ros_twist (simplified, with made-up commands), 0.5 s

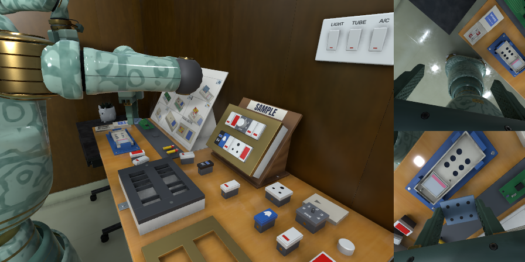R 443 -110 93, 0 0 -100, 87 49 0, 53. L 400 153 278, 0 0 -100, 0 -100 0, 110. Base. Camera -83 -686 350, 80 46 -38, 50 -87 0

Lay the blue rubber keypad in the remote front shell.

right_twist: {linear: {x: -0.030, y: 0.084, z: -0.016}, angular: {x: 0.01, y: -0.01, z: 0.67}}
right_gripper: {position: 0.052}
left_twist: {linear: {x: 0.000, y: 0.000, z: 0.000}, angular: {x: 0.00, y: 0.00, z: 0.00}}
left_gripper: {position: 0.110}
cmd_vel: {linear: {x: 0.000, y: 0.000}, angular: {z: 0.000}}
